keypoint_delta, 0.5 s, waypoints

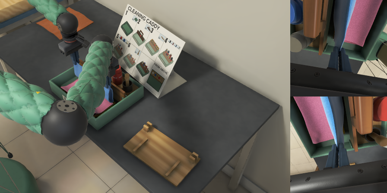R -166 976 1002, 1 100 0, 70 0 71, 4. L -327 976 1157, 0 100 0, -70 0 -71, 4. Base. Camera 1929, 0 72 69, 100 0 0

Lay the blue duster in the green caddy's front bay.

R462549461503501502496501496 L463551461500499504494499497 B500500500
